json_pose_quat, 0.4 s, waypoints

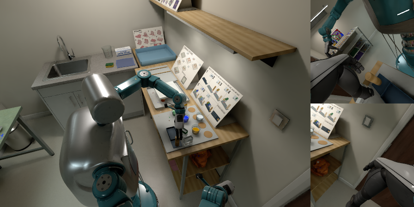R 495 -293 1027, 0 28 -96, 100 2 0, 71, tips 15 -12 123, 16 105 124, 6 43 74. L 439 73 1021, 1 0 -100, 27 96 0, 61, tips 15 -9 125, 21 -85 126, 4 -85 126. Base. Camera 183 -503 1832, 16 73 -66, 96 -26 -6
{"right": {"position": [0.495, -0.293, 1.027], "rotation": [0.099, -0.692, -0.709, -0.098], "gripper": 0.071, "thumb": [0.015, -0.012, 0.123], "index": [0.016, 0.105, 0.124], "middle": [0.006, 0.043, 0.074]}, "left": {"position": [0.439, 0.073, 1.021], "rotation": [0.005, 0.136, 0.991, -0.001], "gripper": 0.061, "thumb": [0.015, -0.009, 0.125], "index": [0.021, -0.085, 0.126], "middle": [0.004, -0.085, 0.126]}, "base": [0.000, 0.000, 0.000]}

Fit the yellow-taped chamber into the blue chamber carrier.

{"left": {"position": [0.476, 0.139, 1.022], "rotation": [0.004, -0.090, 0.996, 0.000], "gripper": 0.063, "thumb": [0.015, -0.008, 0.125], "index": [0.021, -0.086, 0.126]}}
